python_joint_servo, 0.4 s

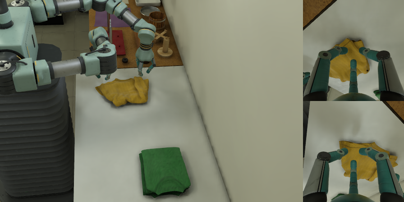R joints 88 -11 -104 89 -123 92 -107, 395 148 879, 6 -1 -100, 100 1 6, 33, tips 0 -24 147, 21 12 147, -21 12 146. L joints 94 21 -117 65 -96 81 17, 605 167 879, -3 -4 -100, 100 0 -3, 34, tips 0 24 146, 21 -13 146, -22 -13 146. Torso joints 381. Base. Camera 380 -1145 1995, 15 69 -71, 99 -15 6
right.servo_j([1.535, -0.184, -1.822, 1.556, -2.146, 1.609, -1.870])
right.gripper.move(0.033)
right.move_thumb(0.000, -0.024, 0.147)
right.move_index(0.021, 0.012, 0.147)
right.move_middle(-0.021, 0.012, 0.146)
left.servo_j([1.635, 0.367, -2.043, 1.142, -1.671, 1.411, 0.295])
left.gripper.move(0.034)
left.move_thumb(0.000, 0.024, 0.146)
left.move_index(0.021, -0.013, 0.146)
left.move_middle(-0.022, -0.013, 0.146)
torso.move(0.381)
base.move(0.000, 0.000, 0.000)

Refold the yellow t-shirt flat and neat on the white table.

right.servo_j([1.534, -0.191, -1.832, 1.633, -2.152, 1.631, -1.799])
right.move_middle(-0.021, 0.013, 0.146)
left.servo_j([1.609, 0.341, -2.029, 1.039, -1.656, 1.401, 0.227])
left.move_thumb(0.000, 0.025, 0.146)
left.move_index(0.022, -0.012, 0.146)
left.move_middle(-0.022, -0.012, 0.146)
